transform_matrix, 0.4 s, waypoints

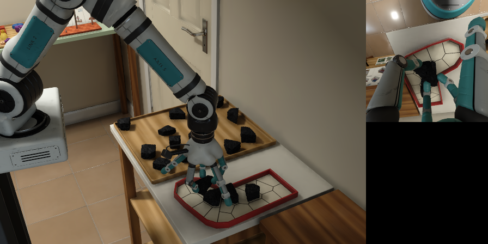R 510 -229 95, 0 1 -100, 81 58 1, 48, tips 0 -31 146, 109 -35 133, 19 27 147, -19 26 146, -106 -35 135. Base. Camera 217 -1089 849, 23 82 -52, 96 -29 -3
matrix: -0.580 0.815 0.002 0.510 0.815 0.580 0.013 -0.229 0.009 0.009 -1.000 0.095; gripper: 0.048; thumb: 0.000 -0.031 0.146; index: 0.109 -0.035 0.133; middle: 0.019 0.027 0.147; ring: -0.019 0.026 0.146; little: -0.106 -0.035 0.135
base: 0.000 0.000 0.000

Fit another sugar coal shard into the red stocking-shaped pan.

matrix: -0.770 0.638 -0.002 0.522 0.638 0.770 0.003 -0.278 0.004 0.001 -1.000 0.094; gripper: 0.033; thumb: 0.000 -0.029 0.146; index: 0.110 -0.035 0.132; middle: 0.018 0.025 0.145; ring: -0.018 0.026 0.146
